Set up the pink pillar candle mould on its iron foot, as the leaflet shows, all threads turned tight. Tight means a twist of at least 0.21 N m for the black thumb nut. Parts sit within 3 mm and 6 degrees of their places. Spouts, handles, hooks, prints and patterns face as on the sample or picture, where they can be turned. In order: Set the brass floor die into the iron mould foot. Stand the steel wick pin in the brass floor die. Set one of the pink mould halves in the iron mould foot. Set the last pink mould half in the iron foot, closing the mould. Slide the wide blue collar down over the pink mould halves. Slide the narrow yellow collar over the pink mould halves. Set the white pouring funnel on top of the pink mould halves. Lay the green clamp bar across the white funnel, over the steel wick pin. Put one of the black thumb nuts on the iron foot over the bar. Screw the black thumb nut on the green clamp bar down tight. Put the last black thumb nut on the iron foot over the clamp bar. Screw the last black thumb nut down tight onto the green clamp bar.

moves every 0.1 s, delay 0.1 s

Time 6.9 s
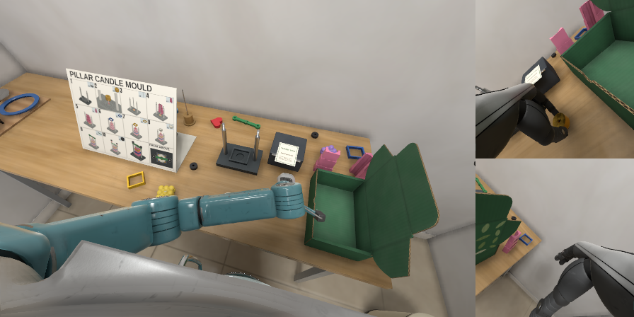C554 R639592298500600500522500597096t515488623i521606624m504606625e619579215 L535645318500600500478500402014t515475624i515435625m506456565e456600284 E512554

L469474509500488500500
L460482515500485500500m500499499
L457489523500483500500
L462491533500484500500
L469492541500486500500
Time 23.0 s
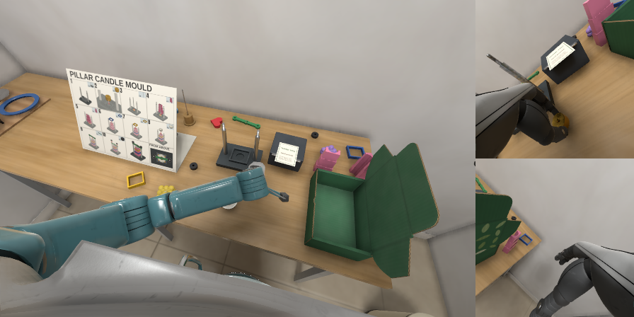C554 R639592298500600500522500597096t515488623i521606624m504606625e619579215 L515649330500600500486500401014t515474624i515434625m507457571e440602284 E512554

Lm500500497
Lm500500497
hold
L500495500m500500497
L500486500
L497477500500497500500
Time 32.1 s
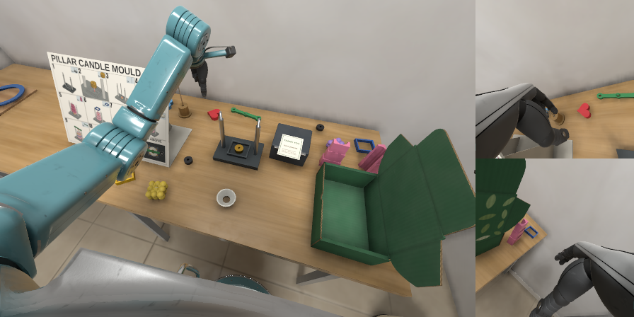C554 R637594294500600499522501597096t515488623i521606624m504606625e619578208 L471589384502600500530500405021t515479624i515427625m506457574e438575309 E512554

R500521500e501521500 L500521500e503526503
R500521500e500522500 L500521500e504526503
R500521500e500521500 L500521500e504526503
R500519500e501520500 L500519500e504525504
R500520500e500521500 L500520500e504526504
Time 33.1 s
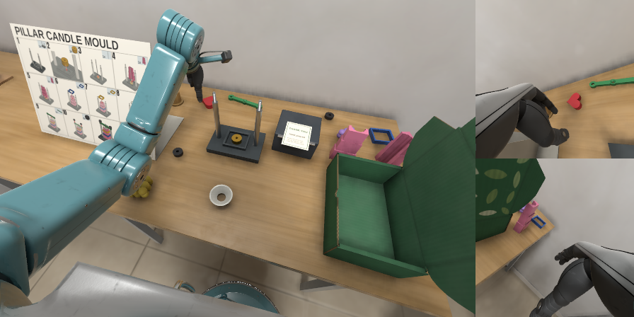C554 R635593285500600500522500597096t515488623i521606624m504606625e617577200 L469587375502600500530500405021t515479624i515427625m506457574e439580303 E512554

hold
R500500499
L500501500
hold
hold
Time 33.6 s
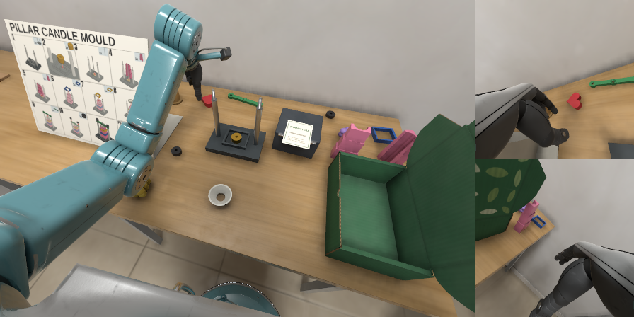C554 R635591284500600500522500597096t515488623i521606624m504606625e618578200 L469586374502600500530500405021t515479624i515427625m506457574e441582303 E512554

Lt500502501i500498501
Lt500508501i500492501
Lt500519502i500479501
Lt500524500i500475499
Lt500524498i500477497
Lt500516497
hold
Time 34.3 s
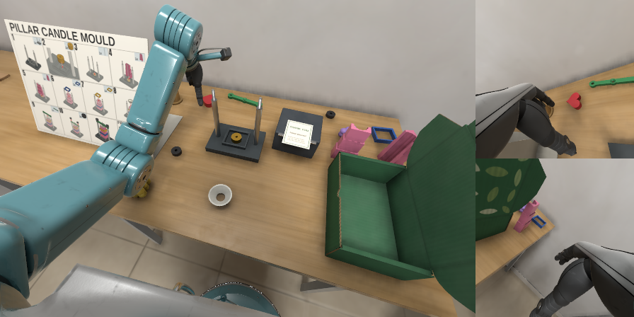C554 R635591284500600500522500597096t515488623i521606624m504606625e618578200 L469586374502600500530500405059t515503625i515401625m506457574e441582303 E512554

hold
hold
hold
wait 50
Le486493504
Le473486508
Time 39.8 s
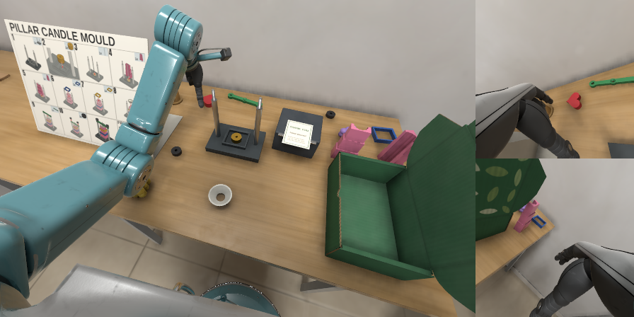C554 R635591284500600500522500597096t515488623i521606624m504606625e618578200 L469586374502600500530500405071t515512623i515395624m506457574e441582303 E512554

L500500500e468481510
Le469479510
R500500500 Le471476509
Le474474508
Le476473507
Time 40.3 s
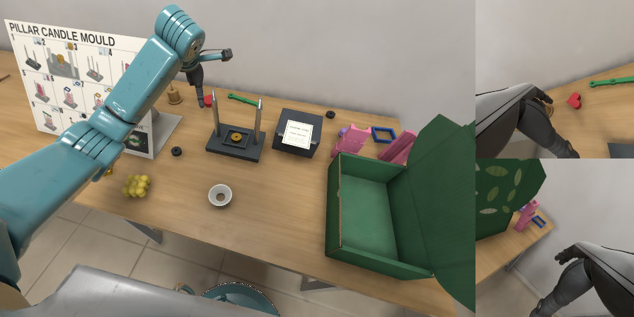C554 R635592284500600500522500597096t515488623i521606624m504606625e618578199 L469586374501600501530500405071t515512623i515395624m506457574e426572308 E512554

Le479472506
L500500500e481470506
Le483468505
L500501499e486468504
Le489468503
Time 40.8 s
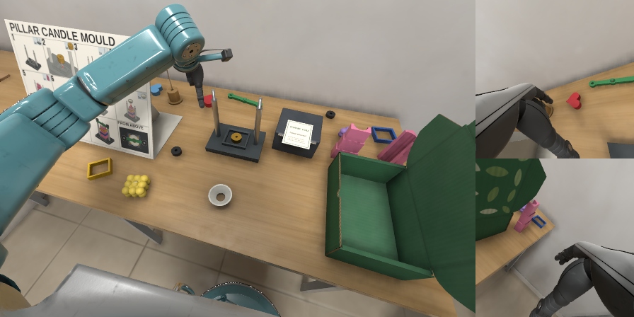C554 R635591284500600500522500597096t515488623i521606624m504606625e618578200 L469586374501600501530501405071t515512623i515395624m506457574e416557312 E512554

Le492468503
Le494467502
Le497467501
Le500467501
Le500475500
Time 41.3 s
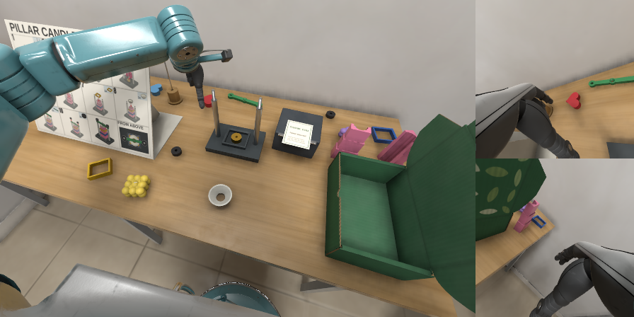C554 R635591284500600500522500597096t515488623i521606624m504606625e618578200 L469586374501600501530501405071t515512623i515395624m506457574e412540313 E512554

hold
hold
hold
hold
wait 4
L499490500t500498501i500508502
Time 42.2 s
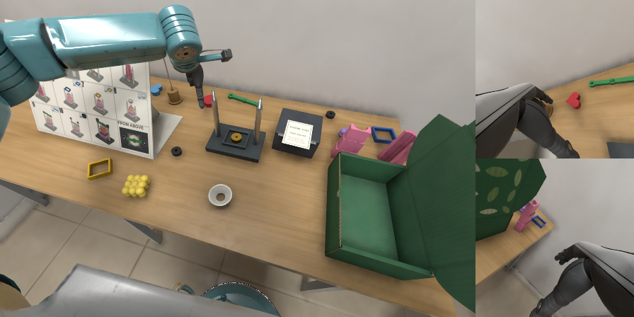C554 R635591284500600500522500597096t515488623i521606624m504606625e618578200 L469586374501600501530501405071t515512623i515395624m506457574e412533313 E512554

L498478501t500493501i500513501
L493465505500501500500t500489501i500516497
L487459510499502500500t500487501i500512493e495481496
L477461516499503500500i500511486e491483494
L468468522500503500500i501511486e490488494
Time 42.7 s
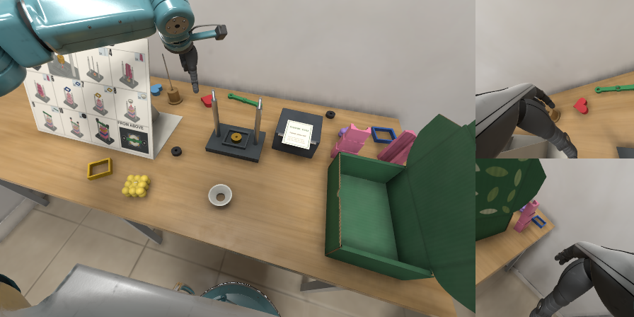C554 R635591284500600500522500597096t515488623i521606624m504606625e618578200 L465571377502600500528500404048t515499626i515415620m506457574e409526311 E512554

L460478526500504501500t500499498i501510490e487495493
L457486528500504501500t501495493i502510495e489497494
L456491530500504501500t500491486i501509499
L457492529500505500500t501489483i501505500
L458501527500505501500t500490487i500505500
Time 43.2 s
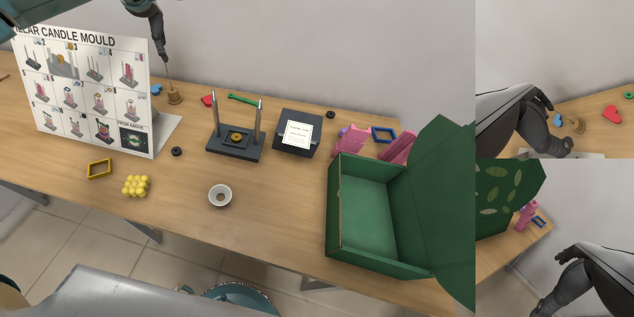C554 R635591284500600500522500597096t515488623i521606624m504606625e618578199 L447562390501600500522499403032t516491619i517430607m506457574e405525309 E512554

L462509525500504501500t501490494i500503500
L476518516t501490498
L490521507t500495500
L497514502t500500499i501503499m500500499
L499505500t500501500i500501500m500499500
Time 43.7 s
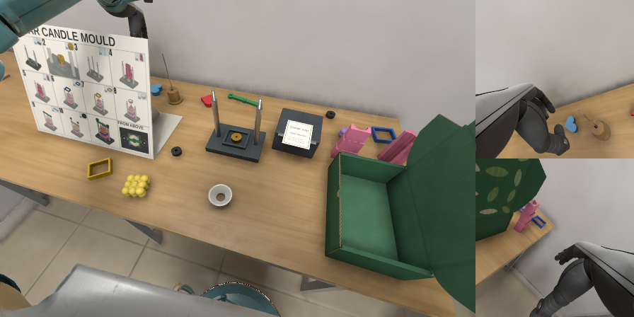C554 R635591284500600500522500597096t515488623i521606624m504606625e618578199 L431568400500600499517499401015t517476607i517434608m506457574e405529310 E512554

Lt501497500m500499500
Li500499500m500500501
hold
L505502501t500499499i500504499m500500499
L513504502t500496500i500503500m500500499
